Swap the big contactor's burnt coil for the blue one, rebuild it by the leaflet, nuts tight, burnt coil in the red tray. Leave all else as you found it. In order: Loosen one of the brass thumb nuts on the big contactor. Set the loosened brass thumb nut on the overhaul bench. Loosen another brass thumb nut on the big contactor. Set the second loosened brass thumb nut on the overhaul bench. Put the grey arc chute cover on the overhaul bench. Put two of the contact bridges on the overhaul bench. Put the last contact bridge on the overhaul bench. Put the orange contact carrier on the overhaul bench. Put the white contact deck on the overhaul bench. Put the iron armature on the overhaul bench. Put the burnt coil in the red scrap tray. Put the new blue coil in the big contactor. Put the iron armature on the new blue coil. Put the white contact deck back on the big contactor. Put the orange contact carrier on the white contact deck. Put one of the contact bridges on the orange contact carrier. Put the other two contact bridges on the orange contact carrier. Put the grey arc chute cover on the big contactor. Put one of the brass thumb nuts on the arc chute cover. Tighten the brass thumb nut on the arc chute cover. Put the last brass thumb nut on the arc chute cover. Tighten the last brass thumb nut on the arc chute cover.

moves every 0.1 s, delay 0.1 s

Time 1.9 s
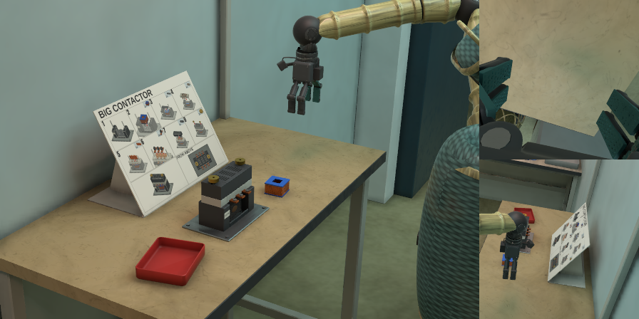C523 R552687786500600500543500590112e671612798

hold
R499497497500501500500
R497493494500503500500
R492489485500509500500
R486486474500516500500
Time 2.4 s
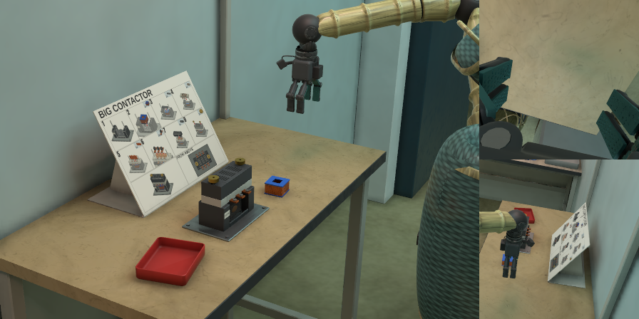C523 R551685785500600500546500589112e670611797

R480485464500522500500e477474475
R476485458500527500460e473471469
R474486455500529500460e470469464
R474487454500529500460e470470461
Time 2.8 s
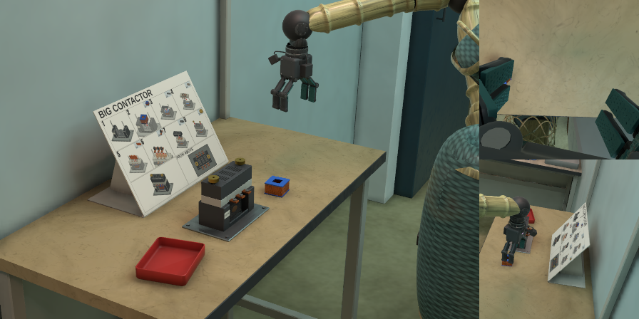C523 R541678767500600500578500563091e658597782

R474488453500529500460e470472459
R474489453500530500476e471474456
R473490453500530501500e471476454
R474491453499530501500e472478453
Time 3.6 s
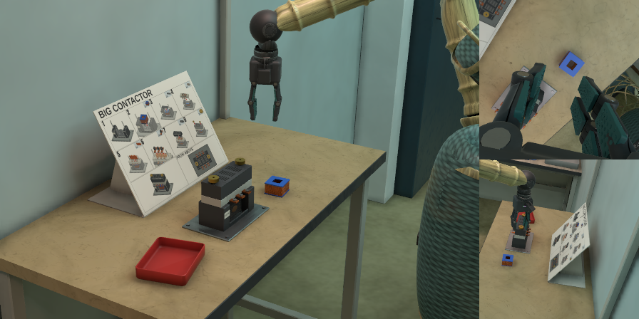C523 R520670729501600501599499484046e635579746

R474496454499529501500e475492448
R476498457500528500500e477495451
R481503466500522500500e481498461
R487507476500515501500e486500474
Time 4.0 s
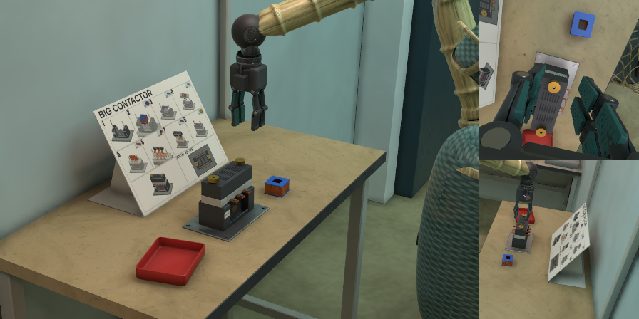C523 R509669710501600500583500444046e624575723

R493511487499509501500
R497513496
R500510500
hold
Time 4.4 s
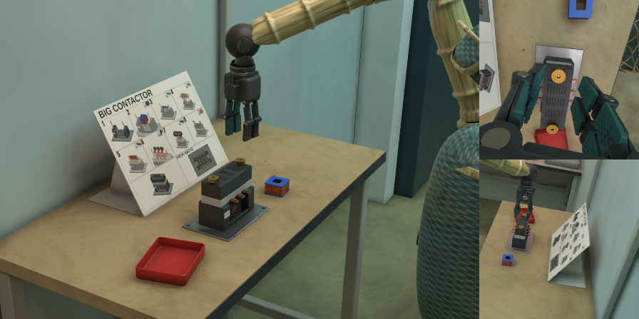C523 R506674705500600500576500435046e619576716

R501500500
hold
R500501500500500500492
R500504499
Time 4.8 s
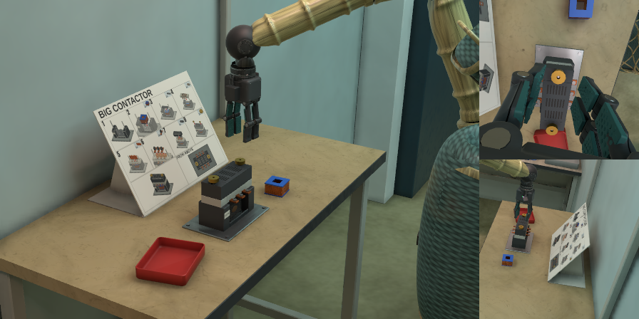C523 R506675705500600500576500436046e619576716

R499508498
R498517498
R497527497501500500500
R498530496e487506499
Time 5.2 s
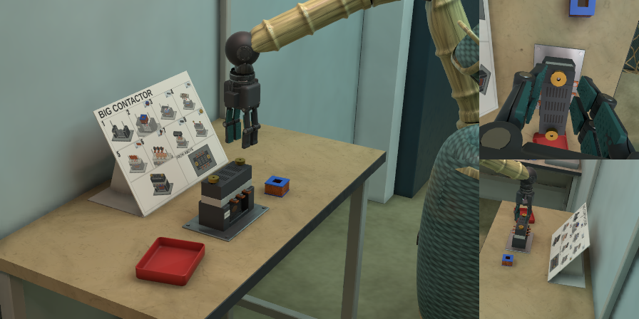C523 R506680704500600500576500436038e617577715

R499526496
R500520499
R500515500
R500509499
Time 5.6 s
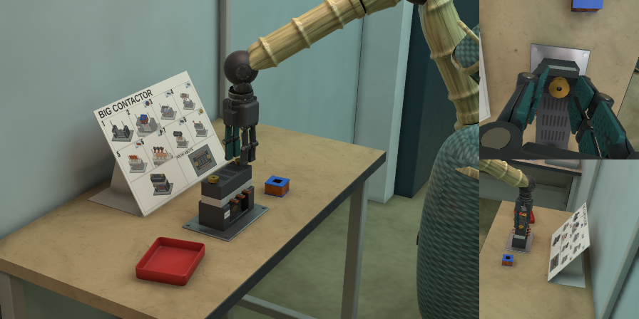C523 R505691703500600500576500435038e612579715

R500504499
R500500500
hold
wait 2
R500500500500500500473
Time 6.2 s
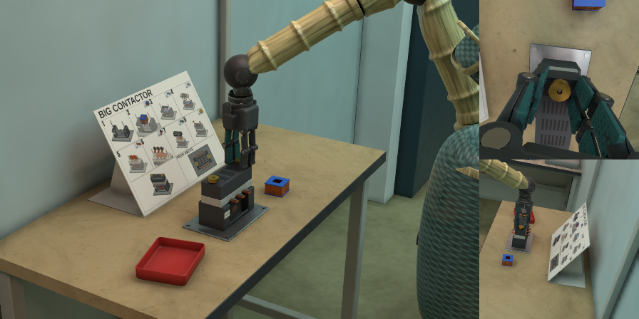C523 R505692703500600500576500436038e612579715

hold
hold
hold
R500499500500494500500
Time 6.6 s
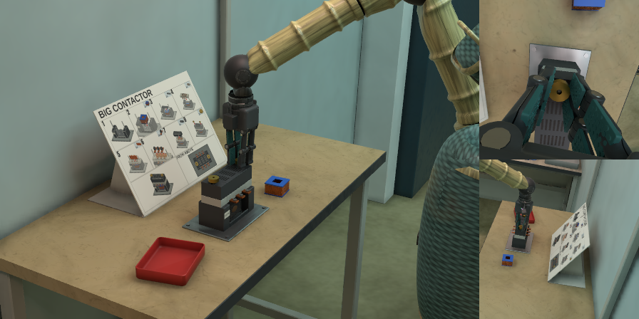C523 R505692703500600500577500436022e612579715

R500499500500474500500
R500499500500454500500e498511544
R500499500499444500500
R500499500499443500500e496518553
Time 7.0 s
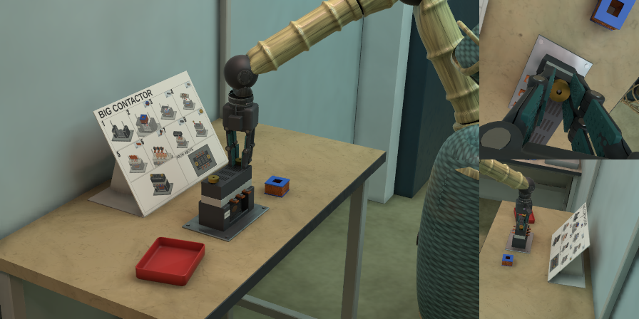C523 R505692703500600501597500477022e611581724

R499499500499443500500
R499499500499443499500e493523548
R499499500499443499500
R499499500499443499500e492527543
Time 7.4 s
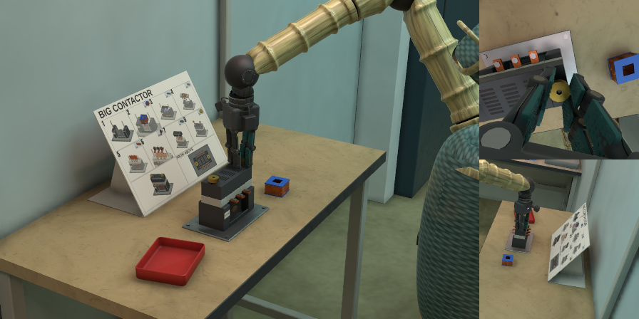C523 R505692703500600501574500567022e608592748

R499499500499443500500
R499498500499443500500e492528536
R499498500499443500500
R499498500499443499500e491529530
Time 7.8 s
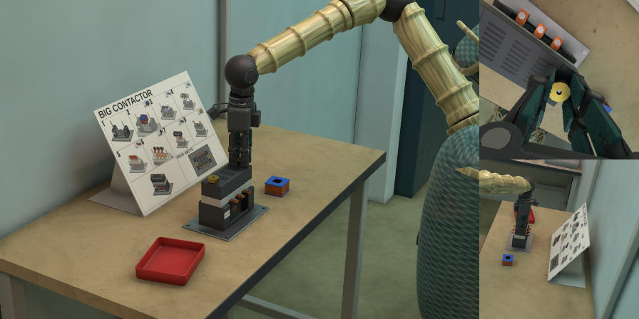C523 R505693703500600501508499600022e606600760

R499498500499443499500
R500498500499443500500e491528525
R500498500499443500500
R500498501499444500500e492527520
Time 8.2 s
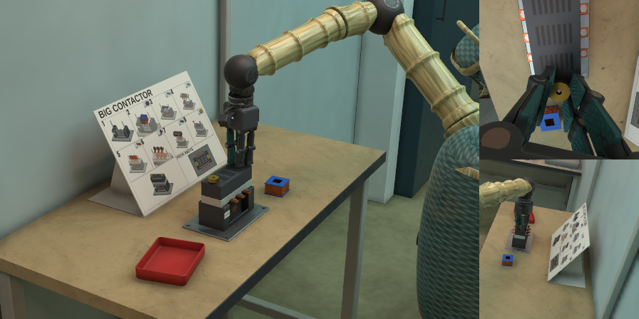C523 R505693703500600500423500564021e601615773

R500498501499444500500
R499498501499445500500e492526516
R499498501499446500500
R499498501499446499500e491523512
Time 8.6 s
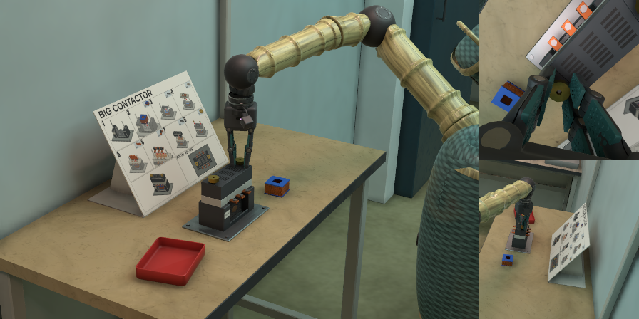C523 R505693703500600500400500496021e598623779

R500498501500446500500e491523511
R500498501500446500500
R500498501500446500500e493520508
R499498501500445500500
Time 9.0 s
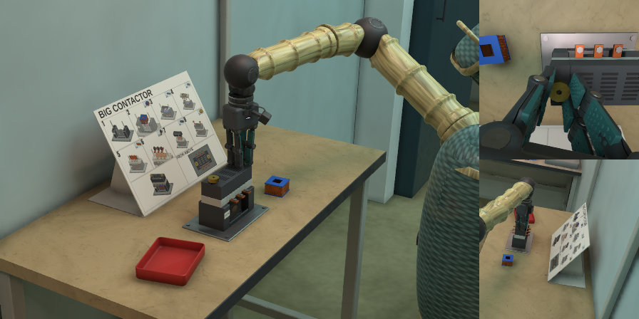C523 R505693703500600500442500419021e594635784

R499498501500445500500e492520506
R499498501500446500500
R499498501500446500500e493519505
R500498501500447500500
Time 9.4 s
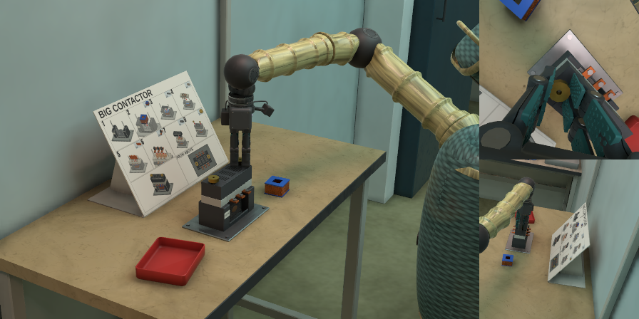C523 R505692703500600500510500400021e592641786

R500498501500458500500e495514503
R500498501500479500500
R499498501500494500500
hold
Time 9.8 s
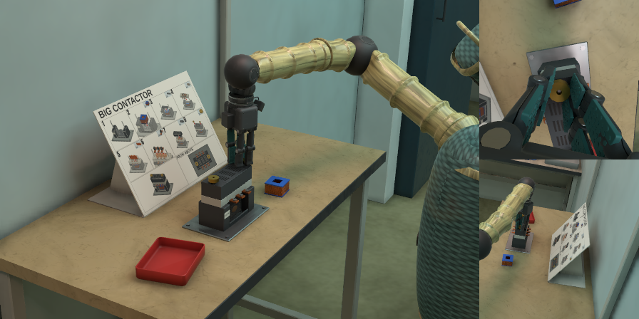C523 R505692703500600500556500417021e590647788

hold
R500498501500501500515
R500498501500504500500
R500498501500522500500
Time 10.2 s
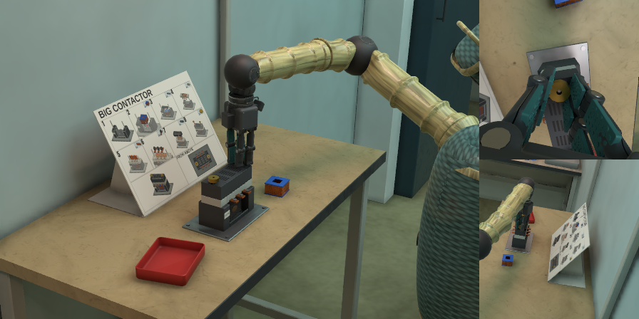C523 R505692703500600500554500416037e590646788

R500499499500542500500e504486496
R500500498500552500500
R500501499500553499500e505483495
R501500500500554500500e506483495
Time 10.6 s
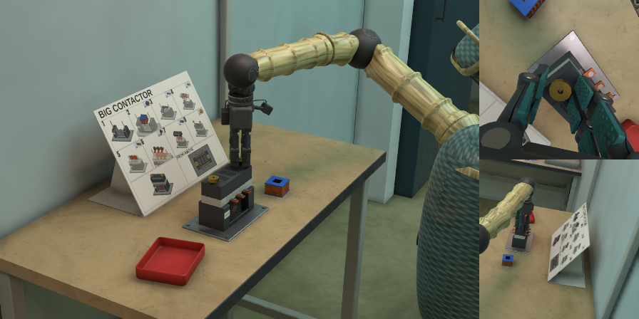C523 R505692703501600500487500401037e592639786

R501500500500554500500
R500499499500554500500e507481492
R500499499500554500500
R500500499501554500500e507480491
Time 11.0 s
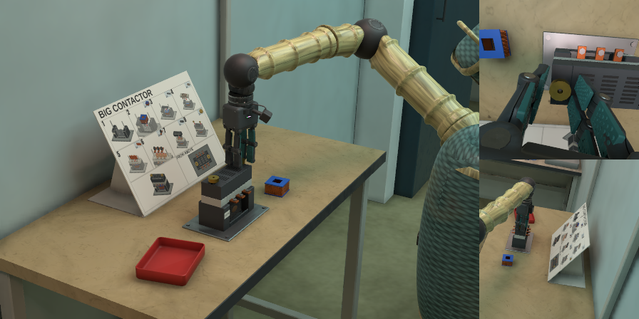C523 R505692703501600500419500441037e595631783

R500499499501555500500
R500499500500555500500e507479490
R500499500500554500500
R501500500500554500500e508478487
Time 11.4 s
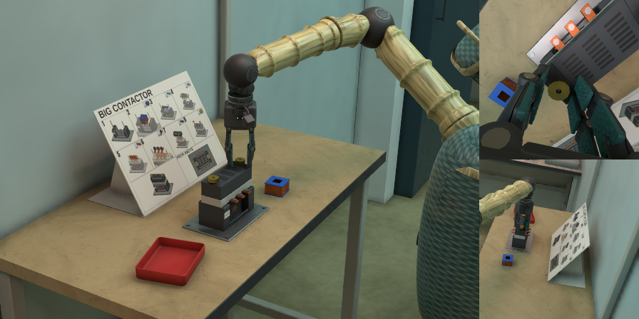C523 R505692703501600500402501519037e598621778

R500500499500555500500
R500500499500556500500e508476483
R500499500501557500500e508475481
R500499500501557500500
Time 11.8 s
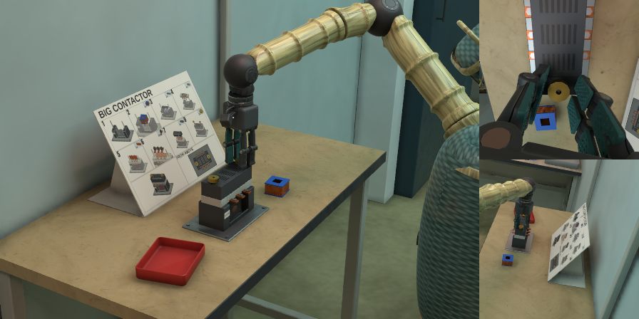C523 R505692703500600499440501580037e601614773

R500499499500557500500e509474476
R500499499500556500500
R500500500500557500500e509474472
R500500499501559500500e508474468
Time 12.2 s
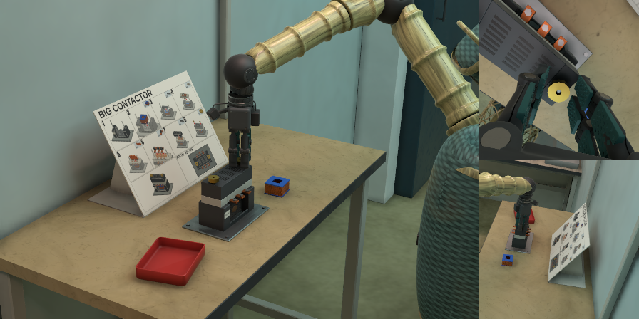C523 R505692703500600500520500598037e605602762

R500500500501548500500
R500499500500525500500
R500499500500507500474
hold
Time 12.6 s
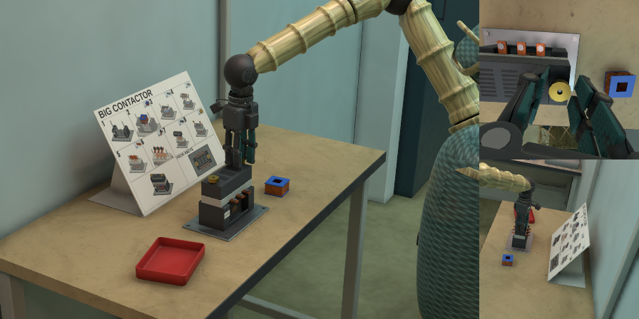C523 R505692703500600500569500572033e608594751

hold
hold
R500500500500488500500
R500499500500465500500e495517524
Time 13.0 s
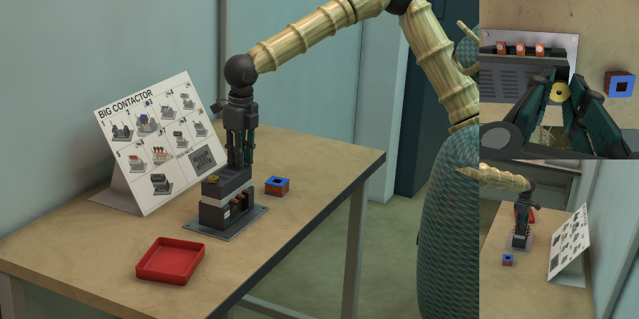C523 R505692703500600500568500574021e608594751

R500499500499447500500
R500499500499441500500e491529534
R500499500499441500500
R500499500499441500500e491529529
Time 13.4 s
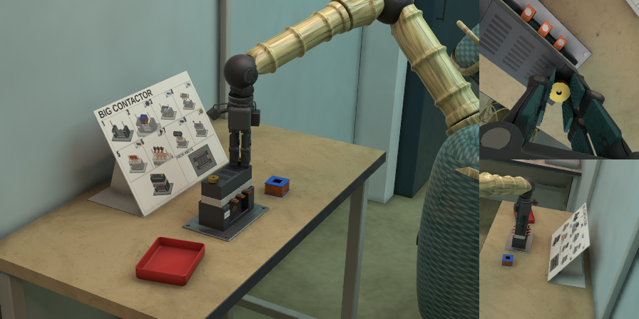C523 R505692703500600500498500600021e605602762

R500499500499442500500
R500499500499443500500e491528523
R500499500499444500500
R500499500499444500500e491527518
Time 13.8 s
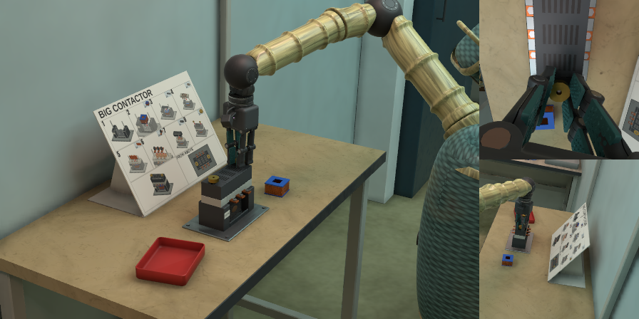C523 R505692703500600500416500555021e600617775

R500499500500445500500
R500499500500446499500e491525514
R500499500500446499500
R500499500499446499500e492523512
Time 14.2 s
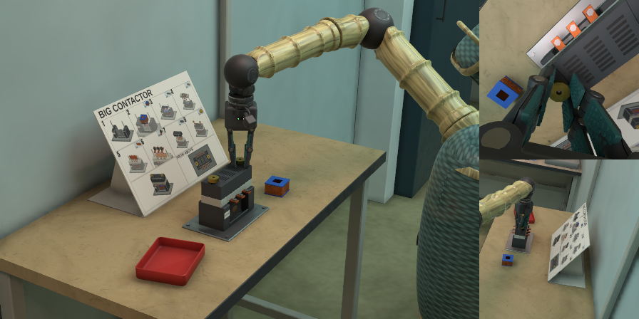C523 R505692703500600500401500486021e597625780

R500499500499446500500
R500499500500445500500e492522509
R500499500500445500500
R500499500500446500500e493520507
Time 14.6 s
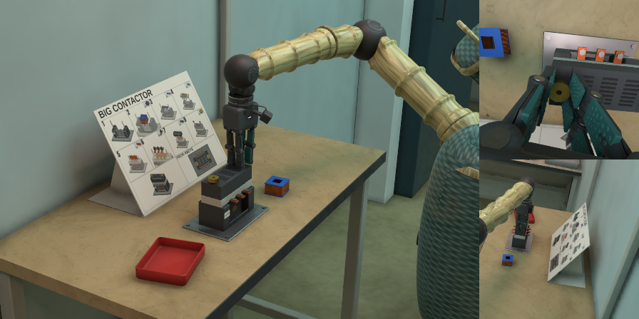C523 R505692703500600500451500413021e593636785

R500499500500446500500
R500499500500446500500e493519505
R500499500500447499500
R500499500500450499500e493518504
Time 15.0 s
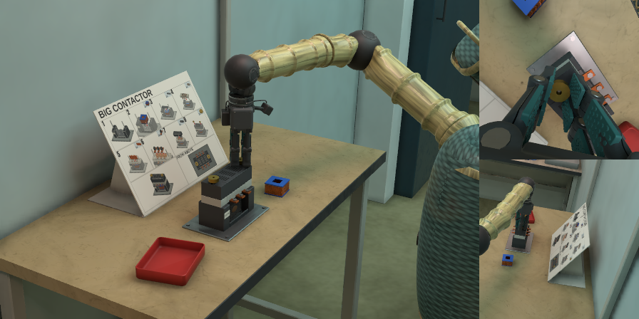C523 R505692703500600501529500404021e590644787

R500499500500468500500
R500499500500488500500
hold
hold
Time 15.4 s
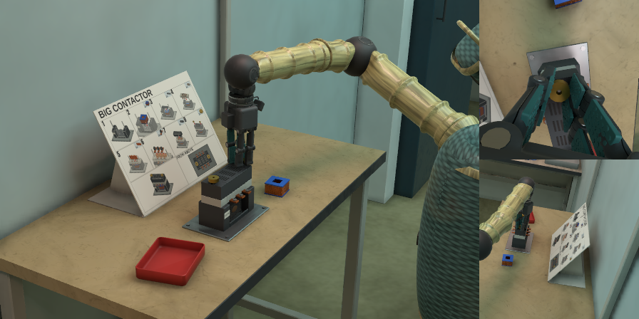C523 R505692703500600501555500417021e589647788

R500499500500500500516
hold
hold
hold
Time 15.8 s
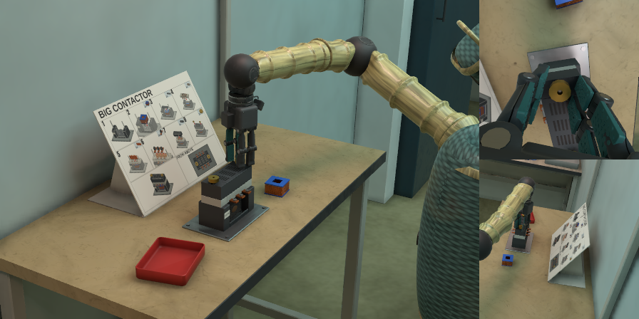C523 R505692703500600501556500417037e589647788

R500500499500503500500
R500500500500520500500
R500500500500540500500e505487497
R500500499500550500500
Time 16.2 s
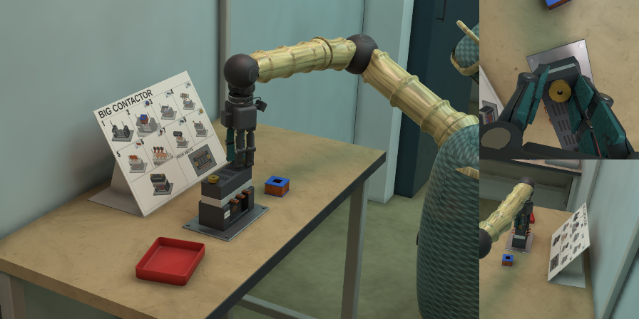C523 R505692703500600501537500407037e590646787

R500500499500553500500e506483495
R500499500500554500500
R500499500500554500500e506482494
R500499499500554500500
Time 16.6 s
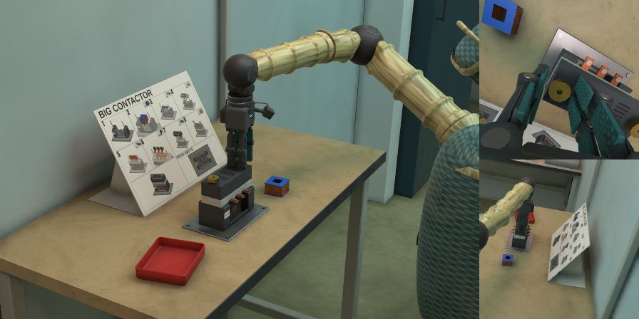C523 R505692703501600500450500413037e593636785

R501500499500554500500e507481493
R501499500501554500500
R500500500501554500500e507480491
R500500499500555500500
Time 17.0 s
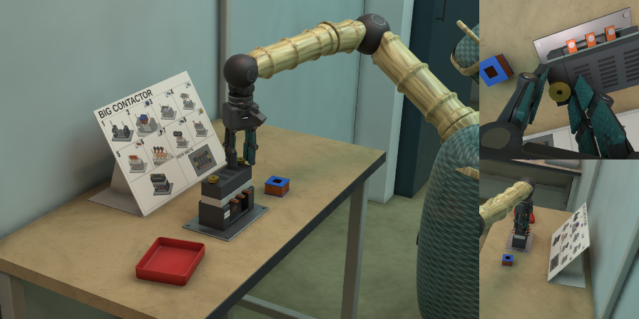C523 R505692703501600500403501477037e596627781

R500500500500554500500e508479489
R500498500500554500500
R500499499501555500500e508477486
R500499499501556500500
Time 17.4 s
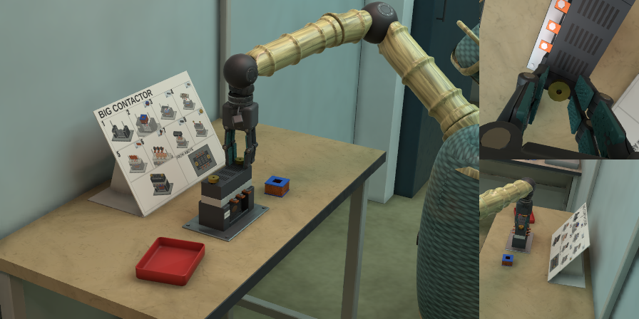C523 R505692703501600500417501555037e600617775

R500500500500557500500e509475482
R500499500500557501500e510475480
R500499500501557500500
R500499500500557500500e509474475
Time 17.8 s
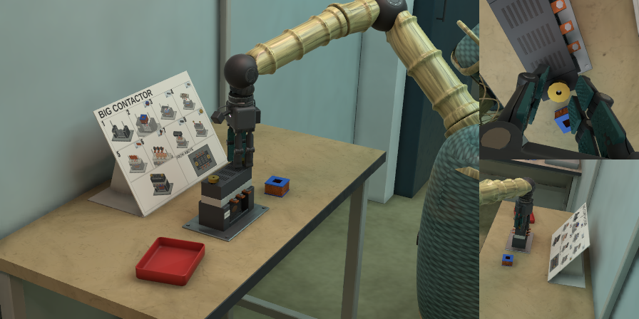C523 R505692703500600500476500597037e603609769

R500499499500557500500
R500500500500558500500e508474469
R500499500501550500500
R500499499501527500500
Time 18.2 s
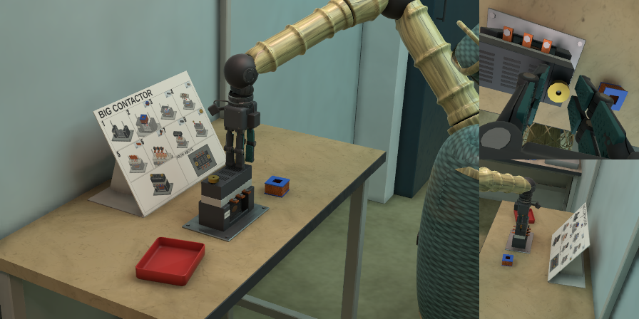C523 R505692703500600500564500577037e607595754

R500499500500508500474
hold
hold
hold
